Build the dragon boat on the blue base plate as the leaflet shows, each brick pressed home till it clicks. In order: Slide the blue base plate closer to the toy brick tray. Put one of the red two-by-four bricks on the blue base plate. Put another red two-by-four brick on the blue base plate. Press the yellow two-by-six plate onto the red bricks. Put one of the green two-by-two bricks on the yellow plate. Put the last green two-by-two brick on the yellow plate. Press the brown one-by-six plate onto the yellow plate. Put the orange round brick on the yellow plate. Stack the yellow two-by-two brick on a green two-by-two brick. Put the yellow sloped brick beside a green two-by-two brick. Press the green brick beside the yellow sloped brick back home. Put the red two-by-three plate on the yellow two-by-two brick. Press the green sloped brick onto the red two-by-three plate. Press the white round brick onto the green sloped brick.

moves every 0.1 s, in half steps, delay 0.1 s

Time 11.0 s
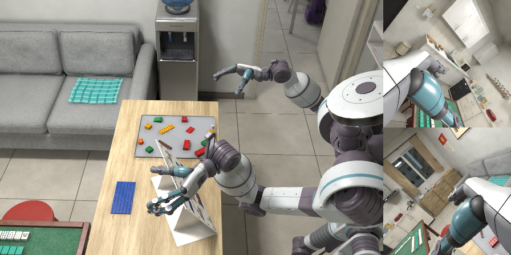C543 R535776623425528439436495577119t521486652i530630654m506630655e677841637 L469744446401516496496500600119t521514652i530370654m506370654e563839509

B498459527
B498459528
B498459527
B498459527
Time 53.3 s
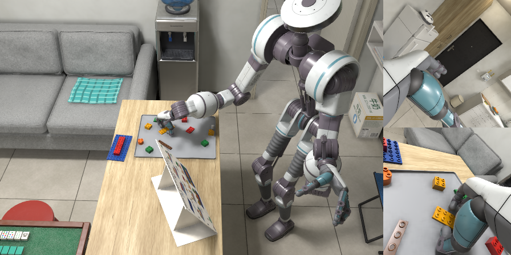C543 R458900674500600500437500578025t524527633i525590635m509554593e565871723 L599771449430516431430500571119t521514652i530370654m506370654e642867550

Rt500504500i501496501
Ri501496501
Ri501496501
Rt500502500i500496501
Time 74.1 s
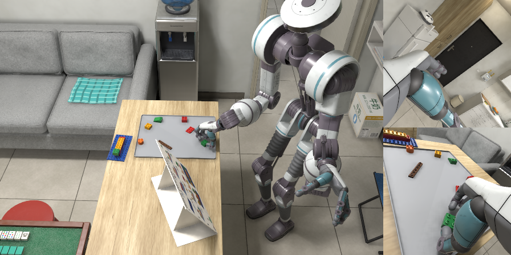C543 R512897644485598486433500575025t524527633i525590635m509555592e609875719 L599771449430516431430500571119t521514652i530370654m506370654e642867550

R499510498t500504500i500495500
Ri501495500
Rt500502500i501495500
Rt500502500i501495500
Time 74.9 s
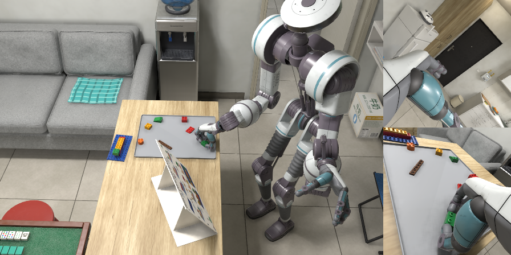C543 R512897644485598486433500575015t524532633i526580635m509555592e608875719 L599771449430516431430500571119t521514652i530370654m506370654e642867550

R456456503500496500500m500500496e451506490
R430462506500492500500t500508498i501490497m500500496e432506496
R412472509502486499500m500500496e422502503
R403482509500482500500m500500496e419498509
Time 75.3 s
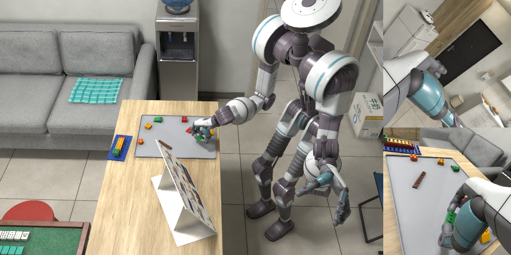C543 R501888645485598485430500571013t524534633i526580635m509554586e595876718 L599771449430516431430500571119t521514652i530370654m506370654e643867550

R400488508500480500500i502490496m500500496e422494515
R398494509500480500500e425490517
R398494509498480501500m500500497e428486518
R399500511498480501500e431484519
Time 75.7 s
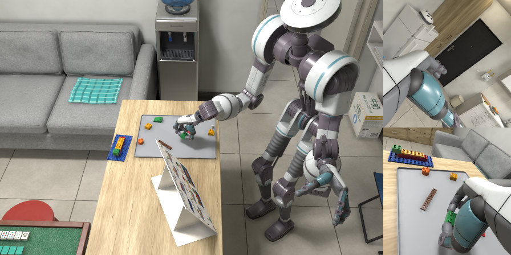C543 R479886647488598484420501560013t524534633i526580635m509554582e578874720 L599771449430516431430500571119t521514652i530370654m506370654e642867550

R398500509498480501500m500501498e432482518
R398498509498480501500e432480516
R398498509499482503500e432478516
R400502508499482503500
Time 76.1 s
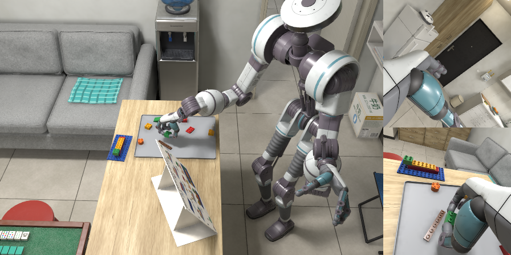C543 R457886649492598482412501547013t524534633i526580635m509555579e562870724 L599771449430516431430500571119t521514652i530370654m506370654e643867550

R398500509498480501500
R401500510498480501500
R399500511499480503500
R398500509499480503500
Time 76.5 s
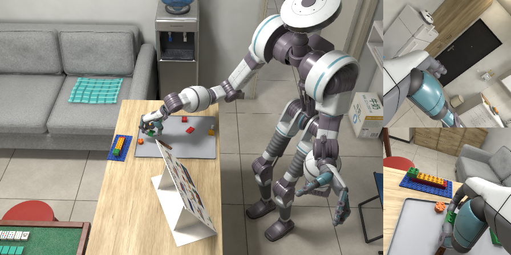C543 R435885651494598481406501534013t524534633i526580635m509555579e547864725 L599771449430516431430500571119t521514652i530370654m506370654e642867550

R398500509498480501500e432464505
R400504508498482501500e433462502
R403506509498484501500
R413508508499488503500
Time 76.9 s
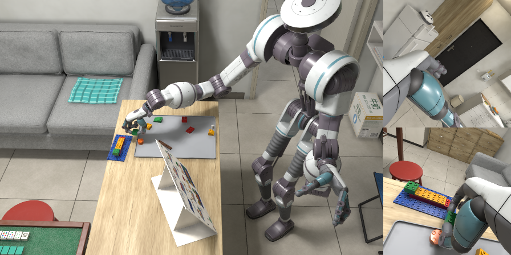C543 R413886652497598480402501520013t524534633i526580635m509555579e531856724 L599771449430516431430500571119t521514652i530370654m506370654e642867550

R429512506499492503500
R456520503
R480524501
R496520500
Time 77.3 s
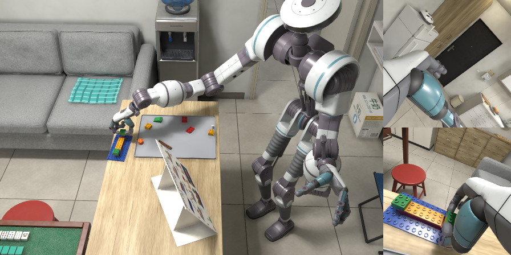C543 R400888653498598480401501515013t524534633i526580635m509555579e525852721 L599771449430516431430500571119t521514652i530370654m506370654e642867550

R500508500
hold
hold
hold
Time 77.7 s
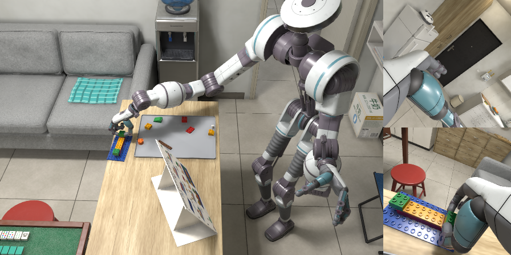C543 R399890653497598479401500515013t524534633i526580635m509555579e526853720 L599771449430516431430500571119t521514652i530370654m506370654e642867550

hold
R502506499501500502500
R502510499504502503500
R501512497
R499508498
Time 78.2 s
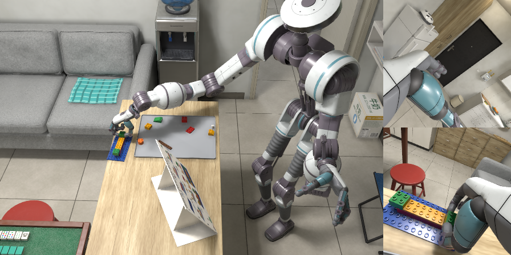C543 R399892653496598481401499516013t524534633i526580635m509555579e526854720 L599771449430516431430500571119t521514652i530370654m506370654e642867550

hold
hold
R500506500
R500510500
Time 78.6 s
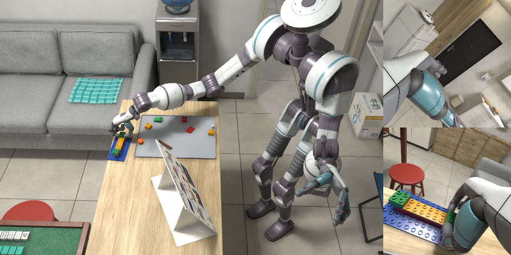C543 R399892653496598481401499516013t524534633i526580635m509555579e526854720 L599771449430516431430500571119t521514652i530370654m506370654e642867550

R500514500
R499514498
R500510500
hold
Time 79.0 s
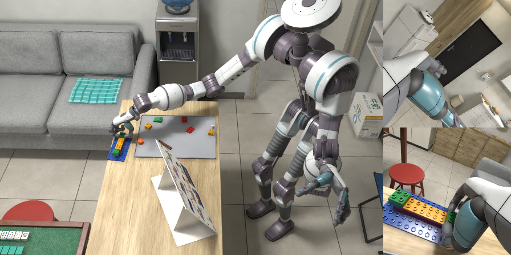C543 R399893653496598481401499516013t524534633i526580635m509555579e527854719 L599771449430516431430500571119t521514652i530370654m506370654e642867550

hold
R500506500
R500504500t501506498i501492497
R500502500t500502499i500497499
R500500500t500499500i500501500
hold
Rt500498500
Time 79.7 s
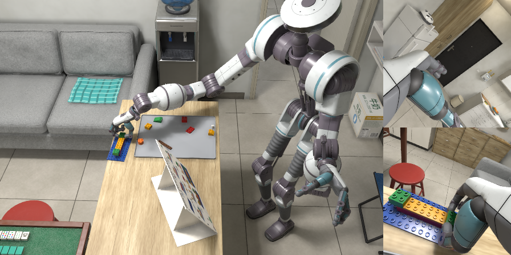C543 R399893653496598481401499516016t524532633i526582635m509555579e527854719 L599771449430516431430500571119t521514652i530370654m506370654e642867550

Ri500501500
Rt500496501i500503500
Rt500494501i499507499m500499504
Rt500495500i499505500m500500507
Rt500499499m500500507
R500486500m500500508
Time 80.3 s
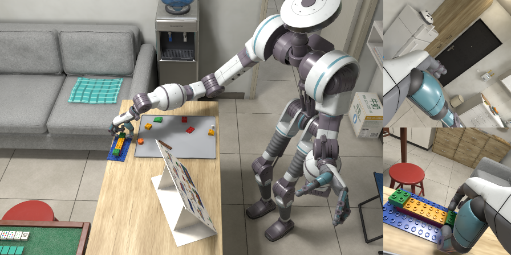C543 R399893653496598481401499516024t524527633i525588635m509554584e527854719 L599771449430516431430500571119t521514652i530370654m506370654e642867550

R502466499m500500507
R520458499503492501500t500501500
R546466496504482500500i500499500
R559478496504474498500t500504500i500496500
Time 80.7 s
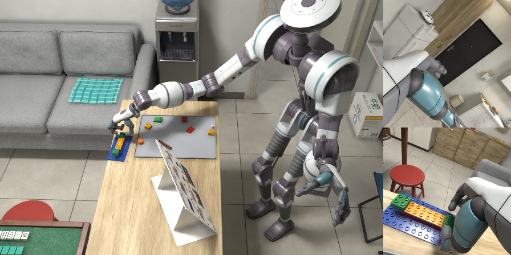C543 R402886653496598482401498512023t524528633i525588635m509555592e528853724 L599771449430516431430500571119t521514652i530370654m506370654e642867550

R560486497505468497500t500505500i500495500
R557494497506464499500i500495500
R554498496506464499500
R556500495505464497500t500502500i500499500
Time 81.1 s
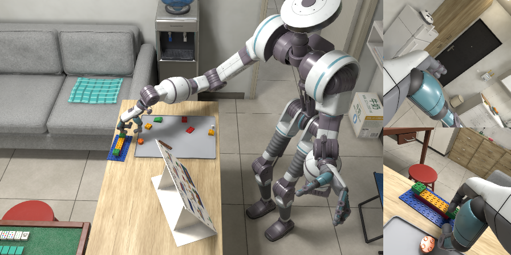C543 R415883652500599487401498487016t524532633i526583635m509555592e531851735 L599771449430516431430500571119t521514652i530370654m506370654e643867550

R556500495504464498500t500499500i500498499e509478554
R557500497504464500500t500497500i500501500
R558500498505464502500t500501500i500501500
R559504496504464500500i500498500
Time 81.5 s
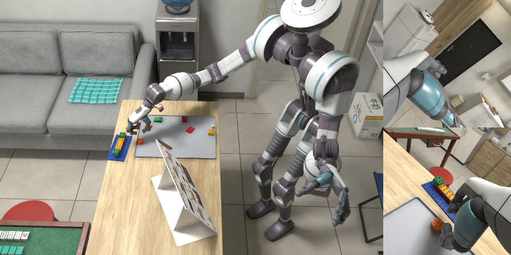C543 R428883651502600492408499462016t524532633i526582635m509555592e534847746 L599771449430516431430500571119t521514652i530370654m506370654e643867550

R559504496504464500500t501505499i501495499m500500497
R556504495505464502500t500501500i500501500m500500501
R556508495505464502500i500502500
R555514498503466501500
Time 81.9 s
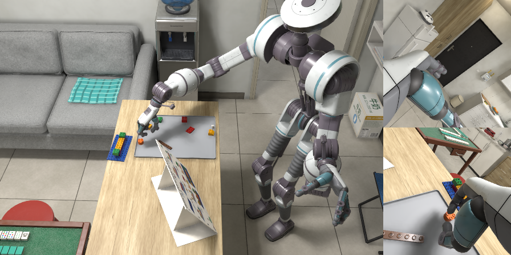C543 R439884651501600497419499441011t525535633i526580635m509555591e535843753 L599771449430516431430500571119t521514652i530370654m506370654e643867550

R555520498503468501500
R542528498503478501500
R524536498502490499500
R509528500500496500500
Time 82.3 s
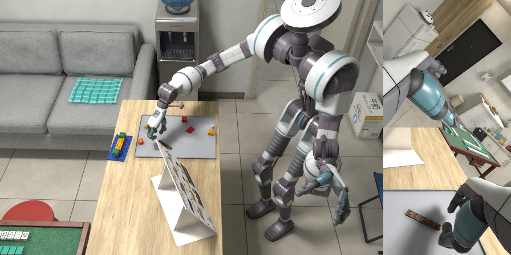C543 R451889650500600500435500424013t524534633i526582635m509555593e538840759 L599771449430516431430500571119t521514652i530370654m506370654e643867550

R503512501
hold
hold
R500512500499500498500
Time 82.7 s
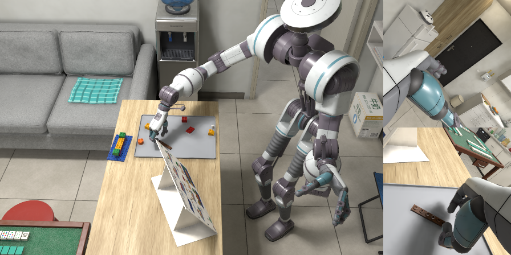C543 R451891650500600500436500424013t524534633i526582635m509555593e539841760 L599771449430516431430500571119t521514652i530370654m506370654e642867550

R501524502
R501532502
R500532500
R500526500
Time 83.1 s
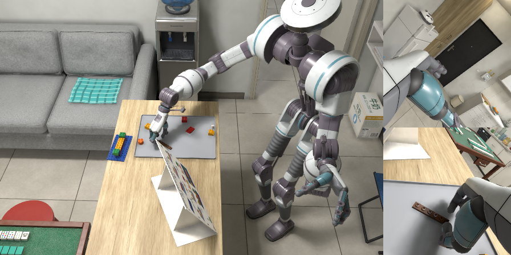C543 R451896650500600500436500424013t524534633i526582635m509555593e540842759 L599771449430516431430500571119t521514652i530370654m506370654e642867550

R500518500
hold
R500504500
Rt500502500i500499501
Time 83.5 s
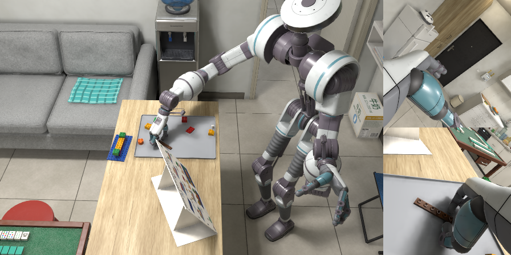C543 R451900650500600499436500423013t524534633i526582634m509555593e540843758 L599771449430516431430500571119t521514652i530370654m506370654e642867550

Rt500505500i500496501
hold
Ri500496501
Ri501496501
Rt500501500i501496501
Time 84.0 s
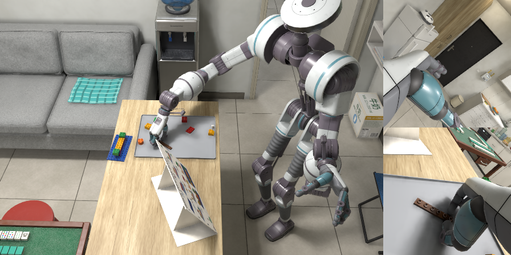C543 R451900650500600499436500423006t524539633i526577635m509555593e540843758 L599771449430516431430500571119t521514652i530370654m506370654e643867550

Rt499502500i500496501
Rt500503500i500496501
Rt500504500i500496501
Rt500500499i500500499m500500499
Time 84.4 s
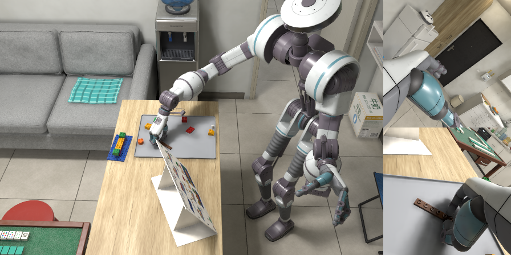C543 R451899650500600499436500424002t524541634i527572635m509555593e540843758 L599771449430516431430500571119t521514652i530370654m506370654e642867550

Rt500502498i500498498m500500497
Rm500499496
Rt500503499m500499496
Ri500497500m500500496
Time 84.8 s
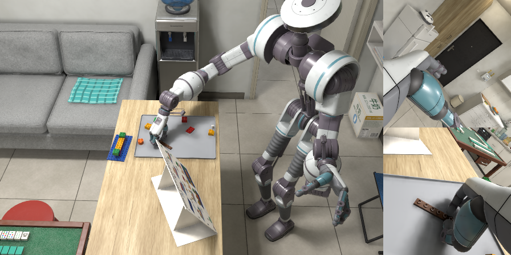C543 R451900650500600499436500423002t524541632i527572634m509554589e540843758 L599771449430516431430500571119t521514652i530370654m506370654e642867550

Rm500500496
Rm500500496
hold
R501502502t501504499i501496499m500501497
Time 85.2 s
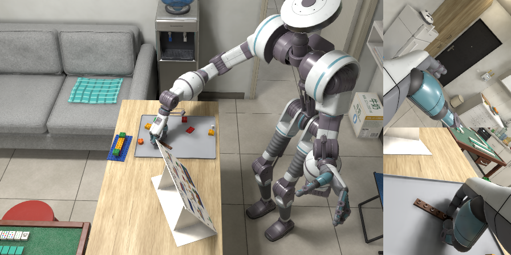C543 R451900650500600499436500423002t524541633i527572635m509554585e540843758 L599771449430516431430500571119t521514652i530370654m506370654e642867550

R501496502
R500486500t501505498i501495498m500501497
R493472499500498500500
R484462495t501506498m500501497
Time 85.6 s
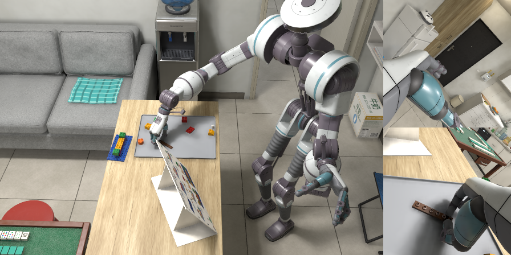C543 R451896650500600500436500423002t524541633i527572635m509555581e539842759 L599771449430516431430500571119t521514652i530370654m506370654e642867550

R468460490500494500500
R450464486502488499500
R428470484502482499500
R414478480500476500500
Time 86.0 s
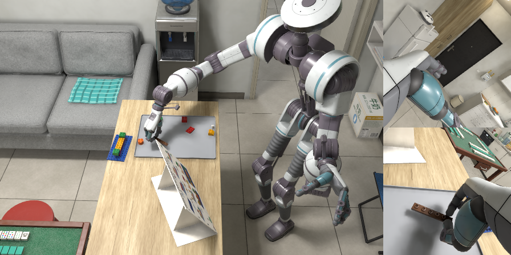C543 R440889647500600500443501418002t524541633i527572635m509556579e529838754 L599771449430516431430500571119t521514652i530370654m506370654e642867550

R405482476499474498500
R401486476499474498500
R398490475498474501500
R400494474499474503500
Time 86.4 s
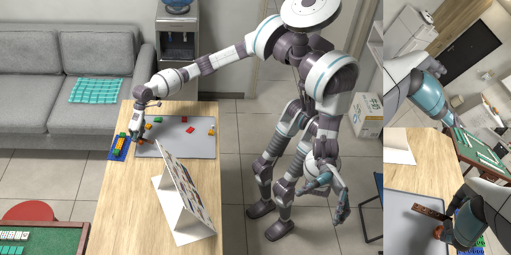C543 R419885642501600500461500408002t524541633i527572635m509556579e513834738 L599771449430516431430500571119t521514652i530370654m506370654e642867550

R401496476501476502500
R404496477501476502500
R414498478501478502500
R424500482501482502500
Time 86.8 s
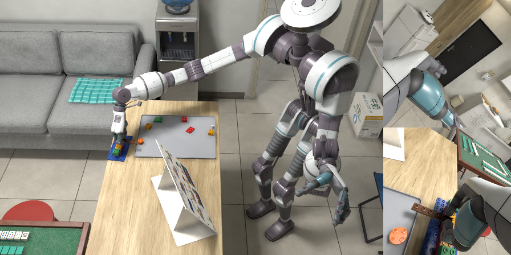C543 R398885637501600500479500402002t524541633i527572635m509556579e499827715 L599771449430516431430500571119t521514652i530370654m506370654e642867550

R436506487501488502500
R450508488501492502500
R472516495
R488522499
